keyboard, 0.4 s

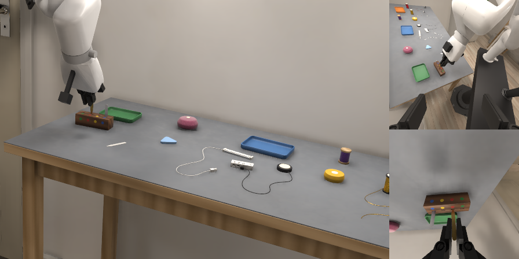R -249 431 1433, 10 86 50, -95 -7 31, 7. L -403 225 1590, 39 63 -67, -75 -21 -63, 89. Camera 522, 3 33 94, 100 -10 0

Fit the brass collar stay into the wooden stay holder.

R> f6 w1
